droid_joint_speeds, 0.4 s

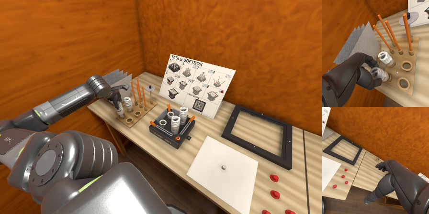R joints 101 59 -51 119 -96 109 -125, 390 -256 1213, 0 0 -100, 100 0 0, 96, tips 15 -12 123, 21 106 124, 4 106 125, -13 107 122, -28 104 102. L joints 118 125 -115 119 46 -71 55, 241 618 920, 0 0 -100, -58 -81 0, 35, tips 15 -21 124, 24 -70 125, 6 -72 125, -10 -41 60, -21 -40 55. Torso joints 301. Base. Head 46 42. Camera 64 62 1396, 49 53 -69, 72 -69 -2

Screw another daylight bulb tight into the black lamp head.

[0.00, 0.00, 0.00, 0.00, 0.00, 0.00, 0.00, 0.00, 0.000, 0.000, 0.000, 0.000, 0.000, 0.000, 0.000, 0.000, 0.000, 0.000, 0.000, 0.000, 0.000, 0.000, 0.000, 0.06, -0.18, 0.49, 0.10, 0.29, -0.55, -0.03, 0.79, 0.003, -0.009, -0.005, -0.002, 0.007, -0.001, -0.002, 0.006, -0.003, -0.002, -0.002, -0.005, -0.001, -0.003, -0.006, 0.000, 0.000, 0.000, 0.000, 0.00, 0.00]
